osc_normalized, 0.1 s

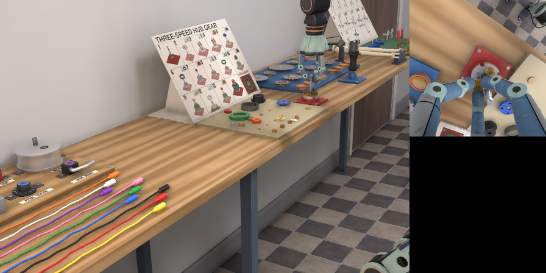R 476 -98 82, 0 0 -100, -18 98 0, 10, tips 0 -13 146, 12 6 146, -11 6 146. Base. Camera -612 1503 551, 67 -66 -33, -71 -70 -4

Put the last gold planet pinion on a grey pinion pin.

[-0.003, 0.005, -0.020, 0.000, 0.000, 0.000, 1.00, 0.000, 0.000, 0.000, 0.000, 0.000, 0.000, 0.000, 0.000, 0.000, 0.000, 0.000, 0.000]
